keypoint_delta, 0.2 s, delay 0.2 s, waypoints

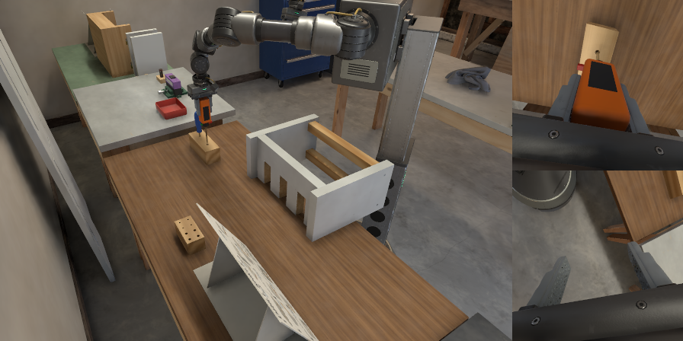R 157 508 1764, -16 93 -34, -91 -27 -31, 71. L -224 699 1390, -1 100 1, -86 0 -51, 42. Base. Camera 937, -1 59 81, 100 1 0

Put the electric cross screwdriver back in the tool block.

R501499500 L501507499509500507492500496 B501500501
